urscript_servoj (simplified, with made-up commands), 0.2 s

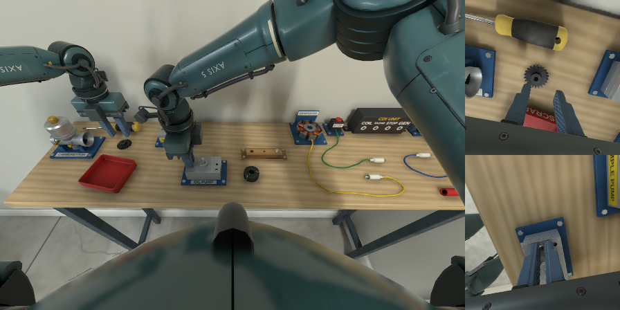R joints 115 -13 -122 80 -55 61 168, 404 114 957, 0 0 -100, 100 -2 0, 9. L joints 108 52 -120 85 -77 76 -152, 510 341 961, -1 -1 -100, -1 -100 1, 34. Torso joints 412. Base. Head 0 50. Camera 106 0 1335, 64 0 -77, 0 -100 0
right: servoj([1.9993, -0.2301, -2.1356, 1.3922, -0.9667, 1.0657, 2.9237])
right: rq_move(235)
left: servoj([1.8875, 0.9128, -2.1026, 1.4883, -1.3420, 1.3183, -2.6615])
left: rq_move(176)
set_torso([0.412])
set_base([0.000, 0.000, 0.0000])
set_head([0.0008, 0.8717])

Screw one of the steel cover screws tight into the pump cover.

right: servoj([1.9551, -0.2053, -2.0867, 1.3932, -1.0415, 1.1045, 2.5456])
right: rq_move(200)
set_base([0.000, 0.000, -0.0001])
